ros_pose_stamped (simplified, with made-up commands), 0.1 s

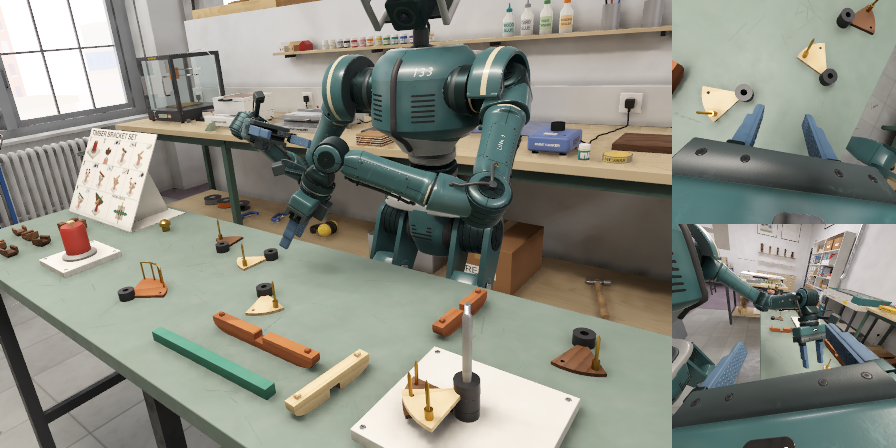R 325 -193 275, 17 98 -7, 92 -13 36, 110. L 471 -54 104, 17 -49 -86, -94 -33 0, 54. Base. Camera 1139 693 498, -69 -64 -35, -65 75 -8
right_pose: {position: {x: 0.3245, y: -0.1933, z: 0.2754}, orientation: {x: -0.464, y: -0.567, z: -0.592, w: 0.336}}
right_gripper: {position: 0.1100}
left_pose: {position: {x: 0.4712, y: -0.0545, z: 0.1038}, orientation: {x: 0.787, y: -0.555, z: 0.218, w: 0.156}}
left_gripper: {position: 0.0539}
base: {forward: 0.0000, left: 0.0000, turn_left: 0.000}

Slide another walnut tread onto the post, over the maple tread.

right_pose: {position: {x: 0.3245, y: -0.1942, z: 0.2752}, orientation: {x: -0.463, y: -0.567, z: -0.592, w: 0.337}}
left_pose: {position: {x: 0.4711, y: -0.0552, z: 0.1037}, orientation: {x: 0.787, y: -0.555, z: 0.218, w: 0.156}}
base: {forward: 0.0036, left: -0.0229, turn_left: -0.045}
